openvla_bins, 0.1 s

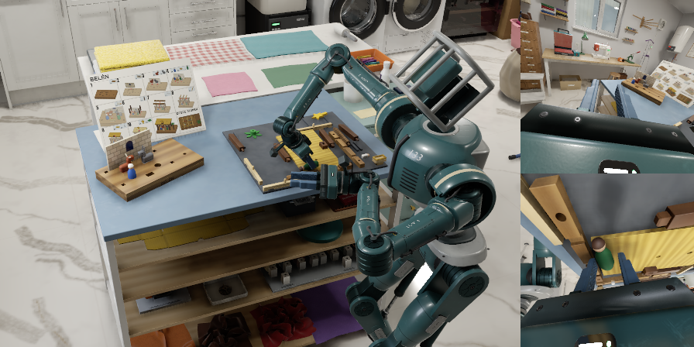R 179 -40 2201, 47 57 67, -46 -50 74, 38. L 99 17 1727, -100 -6 8, 10 -54 84, 30. Base. Camera 1225, 0 -83 -55

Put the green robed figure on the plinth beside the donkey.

128 127 129 128 128 128 89 128 128 128 128 128 128 71 128 128 128
